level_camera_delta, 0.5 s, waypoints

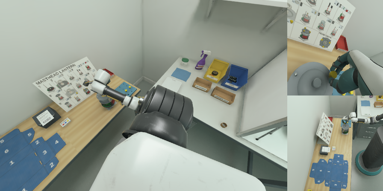R -301 580 497, 0 100 0, -47 0 88, 14, tips 15 33 124, 24 62 125, 5 61 125, -10 41 57, -22 41 51. Base. Head -69 54. Camera 1553, 0 81 59, 100 0 0

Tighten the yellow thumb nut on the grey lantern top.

R499499501500629500486t507530487i498484494m500486493r500501499l500501499 B500500500 E500500
